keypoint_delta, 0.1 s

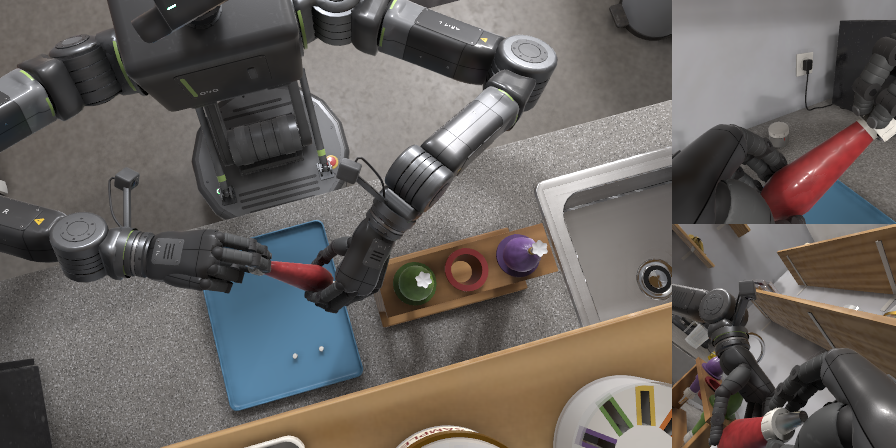R -119 728 72, 74 66 -17, 67 -74 3, 22, tips 11 27 124, 24 63 125, 6 65 125, -10 43 56, -22 42 50. L -37 803 56, -64 76 -14, 7 24 97, 30, tips 14 -26 124, 21 -73 125, 4 -70 126, -12 -60 124, -27 -60 109. Base. Camera 1913, -1 99 17, 100 1 0

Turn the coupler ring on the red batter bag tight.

R500499501511489505490511497t508514497i499495498m500492497r500499500l501500500 L500499501499496485501503514t504463484i499519495m501514495r501505498l500500500 B500500500
